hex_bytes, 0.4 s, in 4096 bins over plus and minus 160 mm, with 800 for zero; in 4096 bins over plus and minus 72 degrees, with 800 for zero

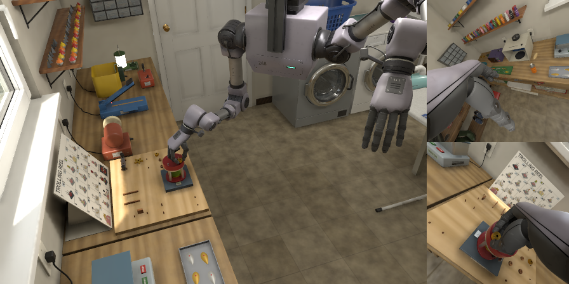R -219 972 1216, 2 100 -1, -92 1 -40, 14, tips 14 32 124, 22 61 125, 5 60 124, -12 42 57, -27 39 52. L 348 492 681, 0 100 0, 48 0 88, 96, tips 15 12 123, 26 -105 124, 5 -106 125, -16 -106 122, -40 -102 103. Base. Camera 1127, -4 59 81, 100 7 0

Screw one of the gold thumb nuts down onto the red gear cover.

7FC7FA8037FD7FBD7EFFF800800800800800800800800800800800800800800800800800800800800800000800800800800800800800800800800800800800800800800800800
